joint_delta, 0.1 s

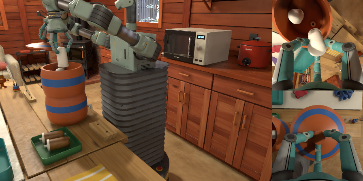R joints 116 58 -71 116 -133 128 -50, 475 -295 429, 54 2 -84, -39 -88 -27, 28, tips 0 -20 145, 21 14 146, -17 11 145. L joints 120 10 -89 74 -124 147 163, 483 47 403, -3 15 -99, -91 41 9, 43, tips 0 28 145, 26 -16 146, -25 -15 146. Torso joints 316. Base. Camera 794 1104 579, -55 -76 -35, -81 59 0

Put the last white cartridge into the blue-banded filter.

R502499500499500502500485t501523487i458480466m540481465 L495502503506499498505485t500468482i460526470m538522472 B500500500
